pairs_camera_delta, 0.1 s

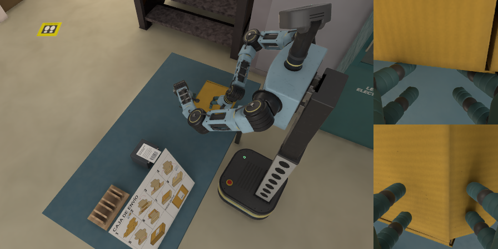R 179 -92 1529, -33 32 89, 80 59 9, 63, tips 18 -39 131, 19 40 131, -19 43 131, -19 -36 131. L 12 -132 1597, 19 28 94, -46 87 -17, 40, tips 18 28 131, 19 -28 131, -19 -28 131, -19 28 131. Base. Camera 2121, -4 -54 -84

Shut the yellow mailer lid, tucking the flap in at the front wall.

R: position x=-6 y=-10 z=-8 rotation rx=-0.8 ry=+2.0 rz=-0.6 grip=+11 thumb thumb_x=+0 thumb_y=-4 thumb_z=+0 index index_x=+0 index_y=+7 index_z=+0 middle middle_x=+0 middle_y=+3 middle_z=+0 ring ring_x=+0 ring_y=-7 ring_z=+0 | L: position x=+2 y=+1 z=+0 rotation rx=+0.0 ry=+0.2 rz=+0.3 grip=-1 thumb thumb_x=+0 thumb_y=+0 thumb_z=+1 index index_x=+0 index_y=+0 index_z=-1 middle middle_x=+0 middle_y=+0 middle_z=+0 ring ring_x=+0 ring_y=+0 ring_z=+0 | base forward=+0 left=+0 turn_left=+0.0
